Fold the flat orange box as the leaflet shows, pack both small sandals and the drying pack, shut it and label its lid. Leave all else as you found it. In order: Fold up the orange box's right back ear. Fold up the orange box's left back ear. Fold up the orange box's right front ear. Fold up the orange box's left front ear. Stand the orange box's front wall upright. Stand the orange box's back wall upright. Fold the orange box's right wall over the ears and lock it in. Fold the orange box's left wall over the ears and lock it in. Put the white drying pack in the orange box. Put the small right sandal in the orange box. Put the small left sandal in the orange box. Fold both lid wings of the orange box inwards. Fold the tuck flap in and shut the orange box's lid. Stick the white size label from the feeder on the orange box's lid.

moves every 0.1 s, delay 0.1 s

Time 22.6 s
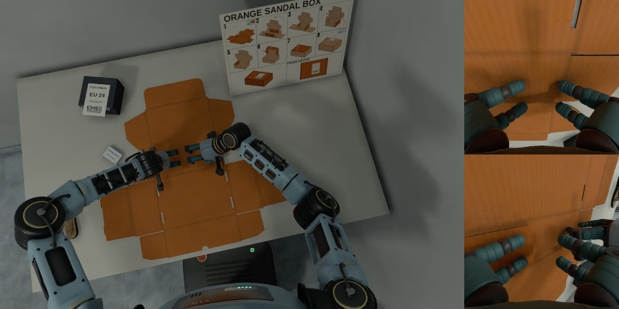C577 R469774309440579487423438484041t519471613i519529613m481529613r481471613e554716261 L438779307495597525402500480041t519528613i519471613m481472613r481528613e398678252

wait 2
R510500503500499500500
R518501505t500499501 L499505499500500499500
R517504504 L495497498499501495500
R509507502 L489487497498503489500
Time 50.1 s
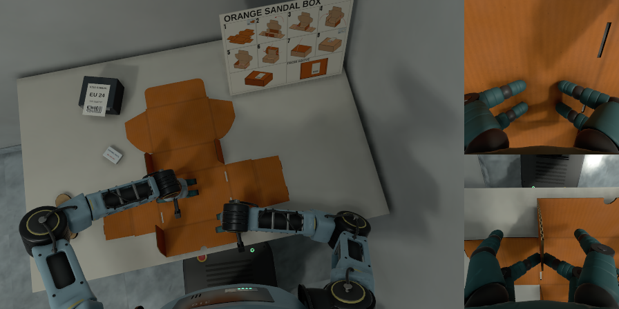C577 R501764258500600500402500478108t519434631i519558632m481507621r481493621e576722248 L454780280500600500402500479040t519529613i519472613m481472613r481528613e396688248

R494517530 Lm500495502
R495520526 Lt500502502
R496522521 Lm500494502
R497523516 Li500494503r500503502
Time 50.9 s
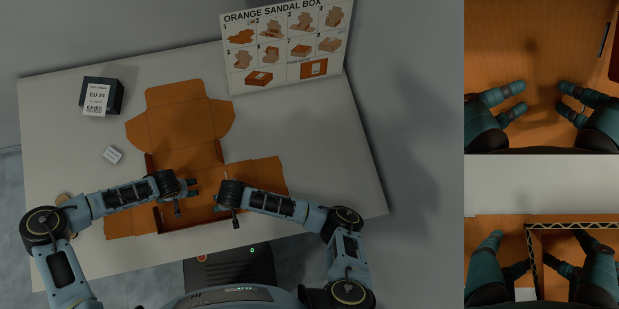C577 R498775272500600500402500479108t519434631i519558632m481507621r481493621e571722251 L454780280500600500402500479040t519528613i519472613m481471613r481528613e396688248

Ri500504500 L479462505t500501500i500497501m500498501r500501500
Ri500502501 L466462502t500499499i500502498m500501499r500499499e473475482
Rt499502501i500500501 L457470504t500498498m500502498r500498498e471476477
Ri500501501 L455478510i500503498
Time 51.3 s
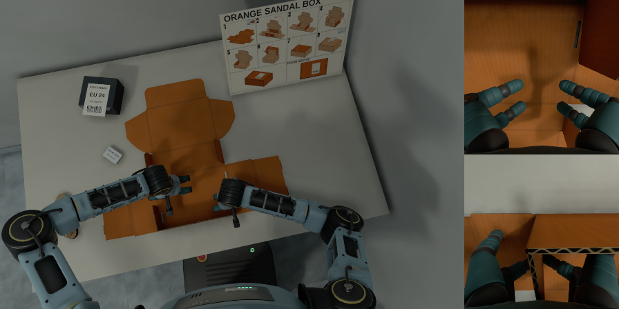C577 R498777273499600499402498478109t519434631i519559632m481507621r481493621e571722250 L448770281500600501402500479046t519530614i519468615m481469615r481530614e390682245

Ri500503500 L465487520
Ri500504500 L477493528
L490497524
hold
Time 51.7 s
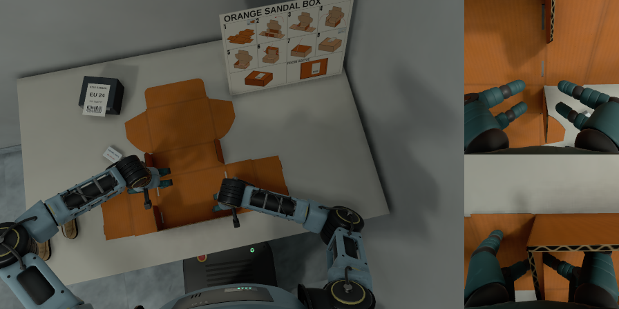C577 R498777273498600499402498478109t518434631i519559633m481507621r481493621e572722250 L435764287500600500402500479041t519529613i519471613m481471613r481529613e384677240

hold
hold
hold
hold
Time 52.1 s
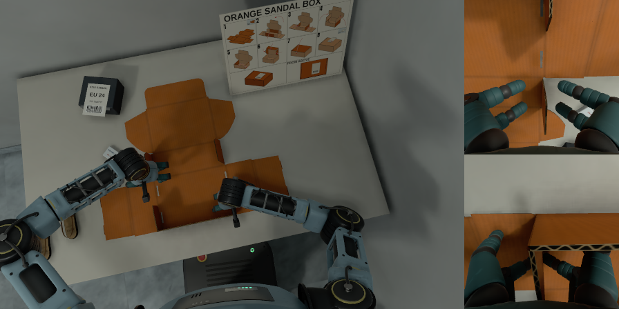C577 R498777273498600499402498478109t518434631i519559633m481507621r481493621e572722250 L434764291500600500402500479041t519528613i519471613m481471613r481528613e385677241

hold
L499500500
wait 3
Lt500495506i500506504m500506504r500494504
Lt500492508
Lt500493508i500506504m500506504r500494504
Lt500500508i500506504m500506504r500494504
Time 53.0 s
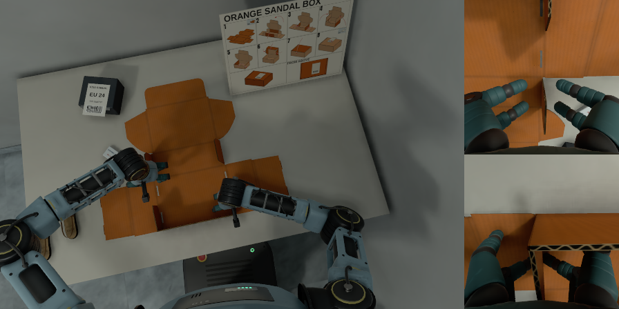C577 R498777273498600499402498478109t518434631i519559633m481507621r481493621e572722250 L434764291500600500402500479037t519527616i519473615m481473615r481527614e385677241

Lt500507508i500505504m500507504r500493504
Lt500510507i500502504m500507503r500493503
Lt500512506i500499504m500508502r500493502
Li500496504m500509501r500491501
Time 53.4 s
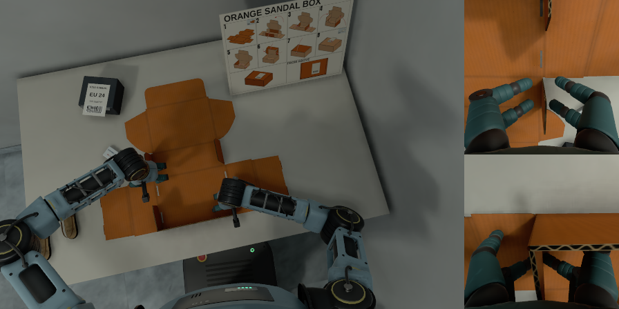C577 R498777273498600499402498478109t518434631i519559633m481507621r481493621e572722250 L434764291500600500402500479033t519529627i519480620m481481620r481518620e385677241

Li500496504m500510499r500490499
Li500495504m500511498r500489499
Li500495504m500511497r500489497
Li500494503m500511496r500489496
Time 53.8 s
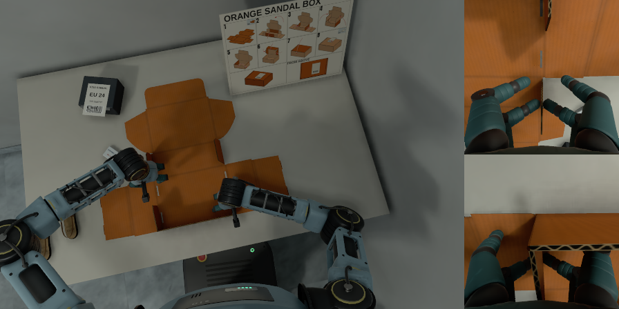C577 R498777273498600499402498478109t518434631i519559633m481507621r481493621e572722250 L434764291500600500402500479045t519537631i519475625m481492620r481509620e385677241

Li500494503m500512495r500488495
Li500494503
Li500494503
Li500494502
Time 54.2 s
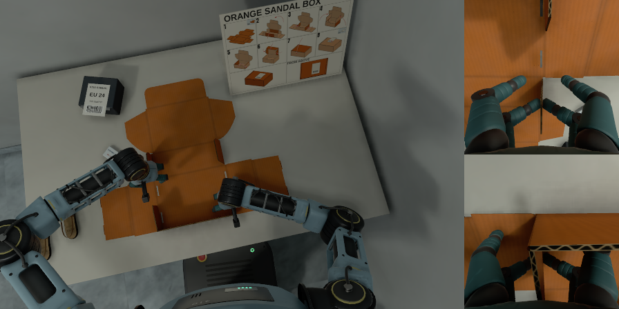C577 R498777273498600499402498478109t518434631i519559633m481507621r481493621e572722250 L434763291500600500402500479051t519537631i519470628m481493621r481507621e385677241

hold
L500501499
L503500494
L505500488
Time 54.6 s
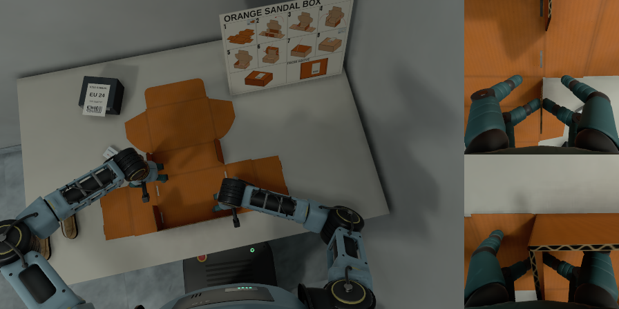C577 R498777273498600499402498478109t518434631i519559633m481507621r481493621e572722250 L434763290500600500402500479057t519537631i519463631m481493621r481507622e385677241

L507500482
L506502478
L506505473
Rt501500500i500508497 L506509471
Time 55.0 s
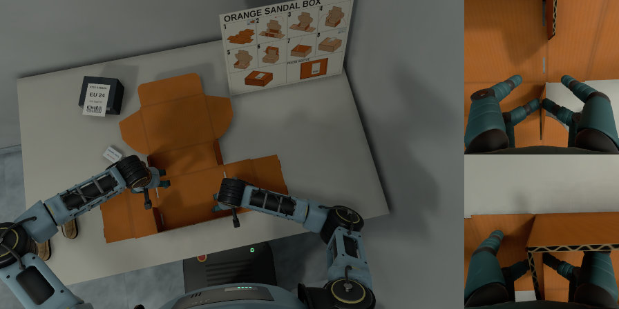C577 R498777273499600499402498478110t518434631i519561633m481507621r481493621e572722250 L436763285500600501402500479058t519537631i519463631m481493622r481507621e384677239

Rt502500500i500512495 L507514470
R500509500501501498500i500517492 L506519472
R500509500498501498500t502500500i500517491 L505522476e500507498
R501508501494501499500t502501501i500512494 L504523480
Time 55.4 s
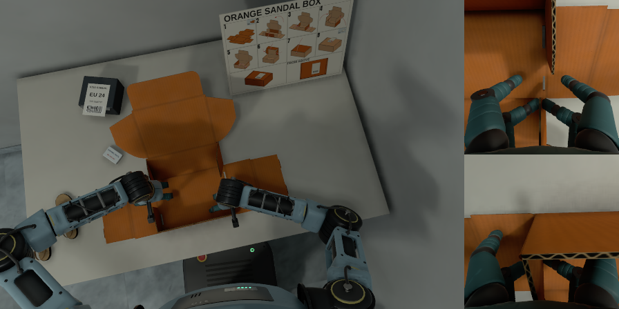C577 R498777273501600499402501478112t519433631i519571629m481507621r481493621e571722251 L438767275500600501402500479058t519537631i519463631m481493622r481506621e382679236

R501508501492501499500t502503501i500502499 L504522485
R502507501491501500500 L503520490
R502507500 L502513494
Rt499501501i500488506
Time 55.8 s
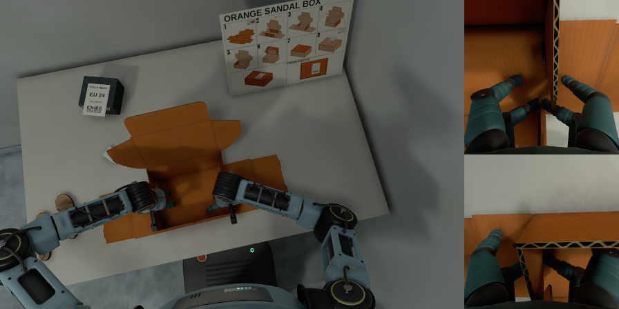C577 R498778273504599490402501478112t519433631i519577626m481507621r481493621e568722252 L439774271500600501402500479058t519537631i519463631m481493622r481506621e382681236

Rt498502501
R501507500499501501500
Rt498504501i500490504
Rt499505502i500486505
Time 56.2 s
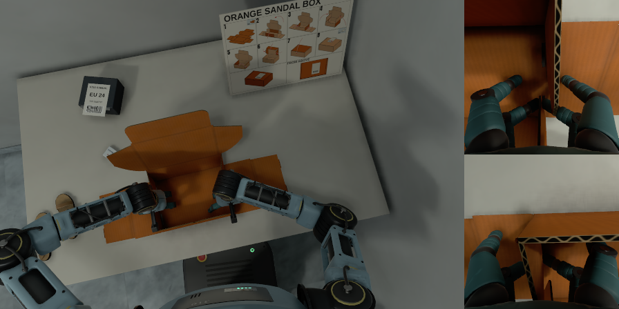C577 R498778273503599489402501479112t518433631i519571629m481507621r481493621e567722252 L439774270500600501402500479058t519537631i519463631m481493622r481506621e382682236

Rt500506502 Lt500492500i500509500
Lt500480501i500511502
Lt500478499i500517498
Lt500478498i500517498
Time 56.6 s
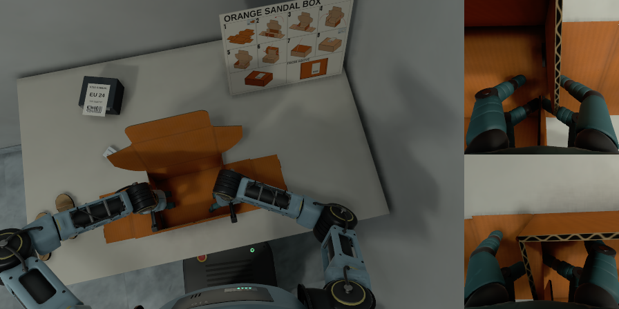C577 R498778273503599488402500479112t518433631i519568630m481507621r481493621e567722252 L439774270500600501402500479038t519525632i519470632m481493622r481506621e382682236

Lt500479495i500517496
L501502500t500477494i500515497
Lt500477491i500514496
Lt500478489i500513496
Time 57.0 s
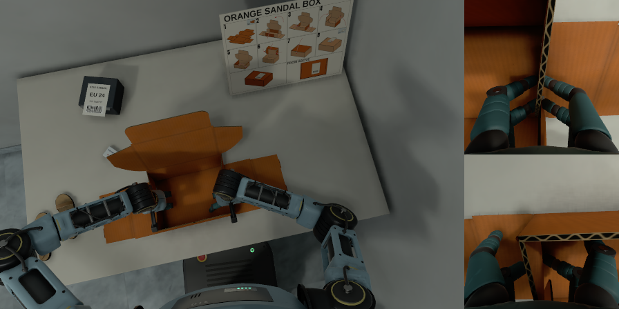C577 R498778273503599488402500479112t518433631i519568630m481507621r481493621e567722252 L439774270500600501402500479000t519502628i519487629m481493622r481506621e382682236

hold
Lt500501499
Lt500503498
Lt500503497
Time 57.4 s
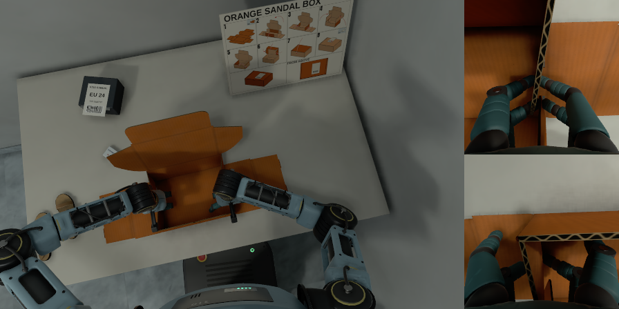C577 R498778273503599488402500479112t518433631i519568630m481507621r481493621e567722252 L439774270500600501402500479000t519501629i519486630m481493622r481507621e382682236

Lt500498496i500511496
Lt500496496i500508497
Li500508497
hold
hold
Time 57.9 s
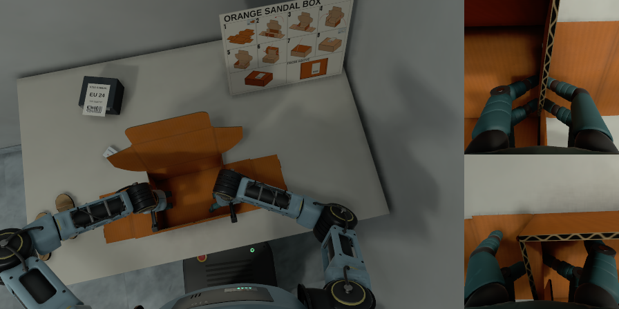C577 R498778273503599488402500479112t518433631i519568630m481507621r481493621e567722252 L439774270500600501402500479000t518506627i519491629m481493622r481506621e382682236

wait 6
L500502499
L500504497499499500500
R502506500 L500507494499497500500
R502500500 L500511493
R502494500 L500514494
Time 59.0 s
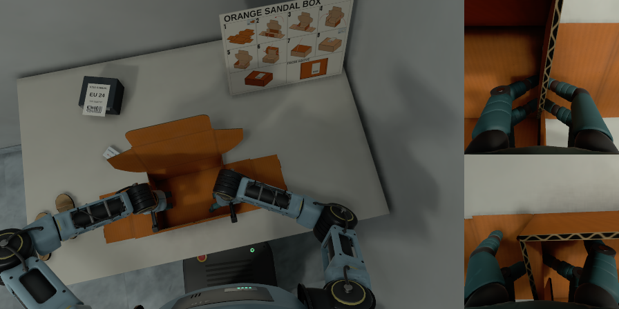C577 R498778273503599488402500479112t518433631i519567630m481507621r481493621e567722252 L439775270500600501403500477000t518505626i519491629m481493622r481506621e382682235

R501493500t501500500i500491503 L500512495t500497498
R500494499t502497500i500497501 Lt500498497
Rt502494498i500502499 Lt500499498
Ri500505499 L499508496t500500497
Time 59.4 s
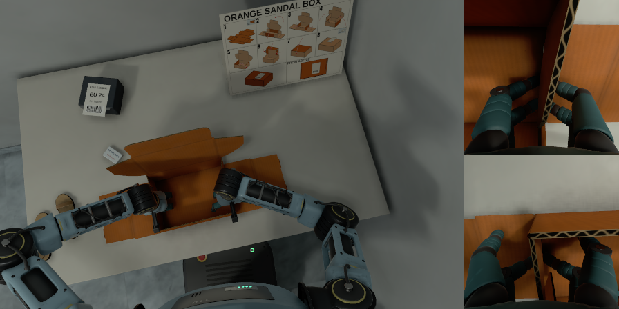C577 R498776273502599488402500479110t519435631i519561633m481507622r481493622e568722252 L439777269501600501403501477000t518506626i519491628m481493622r481507621e382683235

Rt499500500i500496502
Ri500496501m500491494r500509495 Lt500500498
Rt500501500i500497500m500497498r500503498
Rt501500500i500502499m500501500r500499500
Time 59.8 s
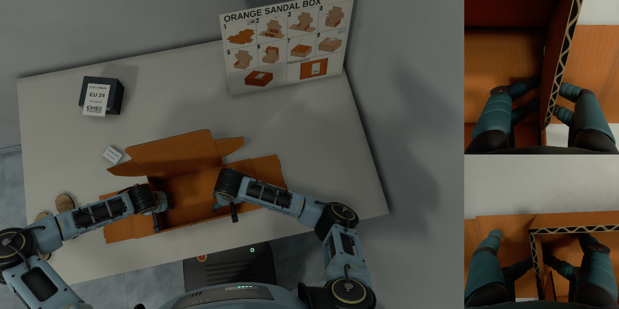C577 R498776273502599488402500479111t519432631i519560633m481507622r481493622e568722252 L439777269501600500403501476000t518508624i519493627m481493622r481507621e382683235

Rm500504500r500496500
Rm500506499r500494499
Rt499501500i500503499m500516492r500484492
Ri500503499m500521493r500479493
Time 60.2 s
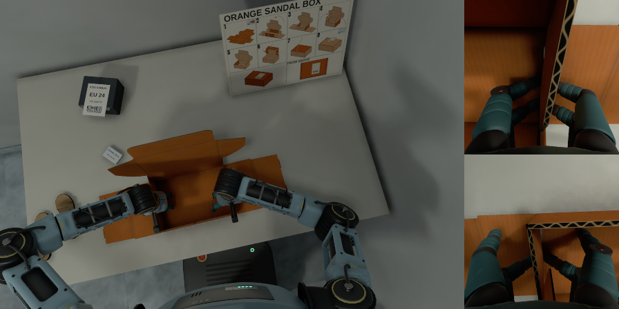C577 R498776273502599488402500479112t520432631i519562632m481512621r481488621e568722252 L439777269501600500403501476000t518509623i519493627m481493622r481507621e382683235

Rt499503500i500500499m500530507r500470507
Rt500506500i500496499m500528513r500472513
Rt500508501i500493500m500519513r500480513
Rt500509500i500491499m500512506r500487506
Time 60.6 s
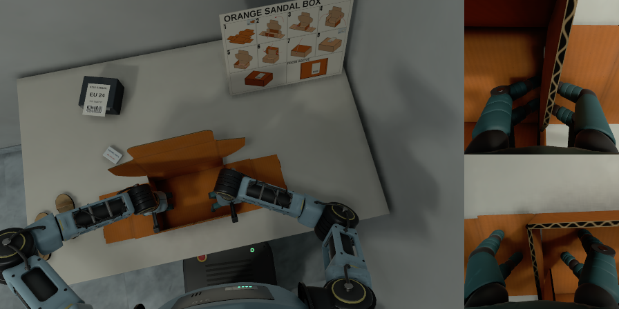C577 R498776273502599488402500479111t519436631i519563632m481538625r481462625e568722252 L439777269501600500403501476000t518509623i519493627m481493622r481507621e382683235

Rt500509500i500491500
Rt500508500i500493500m500503501r500497501
Ri500496500
hold
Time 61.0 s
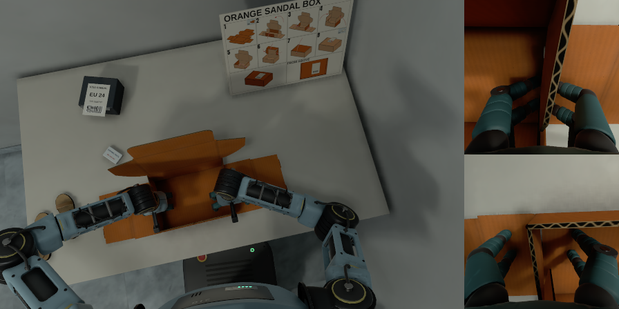C577 R498776273502599488402500479088t519448631i519552631m481550631r481449631e568722252 L439777269501600500403501476000t518509623i519493627m481493622r481507621e382683235

R500498500
R500494500
R500481501502499500500
R499466503504499501500
R499456505506499501500
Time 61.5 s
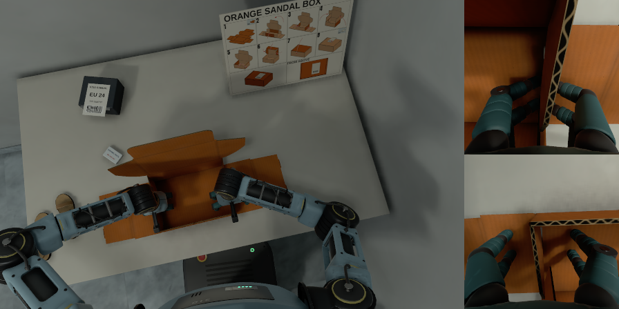C577 R498773273502599489402500479086t519449631i519551631m481551631r481449631e568721253 L439777269501600500403501476000t518509623i519493627m481493622r481507621e382683235

R499454505507499501500e504485517
R499453505507499501500e506477523
R500456505506499501500e506472526
R500469503e504478519
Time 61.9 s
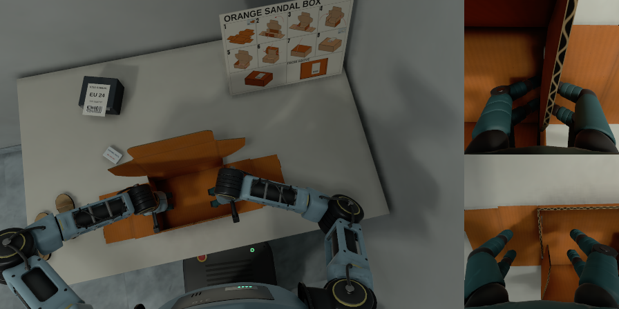C577 R498757276501600497403500478086t519449631i519551631m481551631r481449631e570716258 L439777269501600500403501476000t518509623i519493627m481493622r481507621e382683235

R500485501
hold
hold
hold
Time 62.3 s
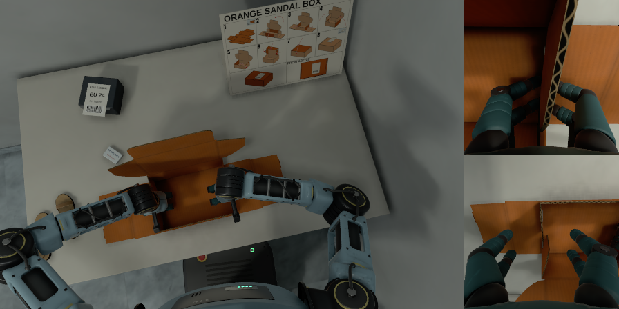C577 R498749277500600500403500477086t519449631i519551631m481551631r481449631e571711263 L439777269501600500403501476000t518509623i519493627m481493622r481507621e382683235

hold
hold
R499499499
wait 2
R519498508499500506500t500509497i500490495m500490494r500510495e531488497
R540497516497500513500t500511492i500489491m500488490r500512491e558481487
R556498523496500517500t500513487i500486487m500485486r500514487e574477475
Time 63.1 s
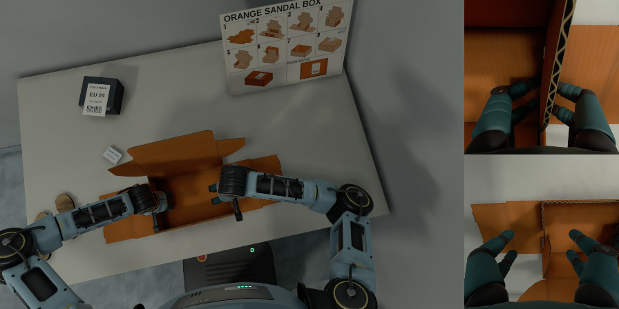C577 R499749277498600499403498477082t519451631i519549631m481549630r481451631e573710263 L439777269501600500403501476000t518509623i519493627m481493622r481507621e382683235

R559500523496500519500t500514489i500486492m500487493r500514492e569482463
R556508523496502519500t500512498i500481496m500482496r500519496e559483458
R552517522497504519500t500506494i500495494m500494494r500505494
R549527521497506519500t500503494
